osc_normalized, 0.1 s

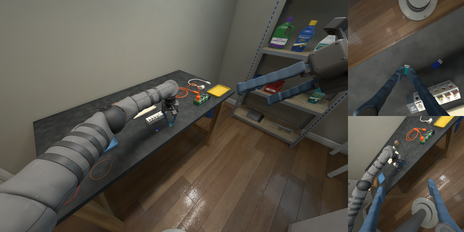R 420 -213 1255, 47 49 -73, 27 -87 -41, 124. L 683 62 875, 0 0 -100, -16 99 0, 8. Camera 104 5 1435, 76 5 -65, 6 -100 0

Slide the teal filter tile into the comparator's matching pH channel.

[0.000, 0.000, 0.000, 0.000, 0.000, 0.000, -1.00, 0.000, -0.003, -0.013, 0.000, 0.002, 0.007, 0.85]
